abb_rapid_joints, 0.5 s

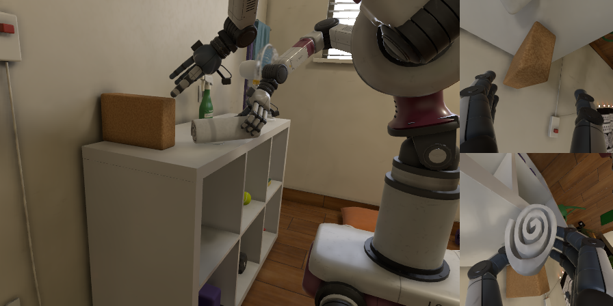R joints 134 49 42 121 91 22 103, 555 -134 826, 25 53 -81, -80 59 14, 52, tips 0 -37 144, 23 33 146, 0 33 146, -23 29 146. L joints 149 5 44 104 -104 -61 43, 688 84 960, 69 25 -68, -48 86 -18, 126, tips 0 76 145, 23 -74 147, 0 -74 147, -23 -74 147. Torso joints 120. Camera 209 826 997, 37 -90 -25, -92 -39 6
T_ROB_R: MoveAbsJ [133.8,49.1,41.8,121.1,91.0,21.8,103.5], vmax, fine, tool0;
T_ROB_R: g_MoveTo 52.3;
T_ROB_R: Set_thumb [0.0,-37.1,143.7];
T_ROB_R: Set_index [23.0,33.1,145.7];
T_ROB_R: Set_middle [0.0,32.9,146.2];
T_ROB_R: Set_ring [-23.0,28.7,146.0];
T_ROB_L: MoveAbsJ [148.8,5.0,44.5,104.1,-104.1,-61.0,43.1], vmax, fine, tool0;
T_ROB_L: g_MoveTo 126.1;
T_ROB_L: Set_thumb [0.0,75.7,144.9];
T_ROB_L: Set_index [23.0,-74.1,146.5];
T_ROB_L: Set_middle [0.0,-74.1,146.5];
T_ROB_L: Set_ring [-23.0,-74.1,146.5];
Set_torso [119.7];

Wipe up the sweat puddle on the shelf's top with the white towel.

T_ROB_R: MoveAbsJ [132.9,49.4,41.5,120.4,91.2,21.0,102.1], vmax, fine, tool0;
T_ROB_R: g_MoveTo 36.6;
T_ROB_R: Set_thumb [0.0,-10.3,136.4];
T_ROB_R: Set_index [23.0,15.6,142.2];
T_ROB_R: Set_middle [0.0,17.7,142.4];
T_ROB_R: Set_ring [-23.0,15.5,142.3];
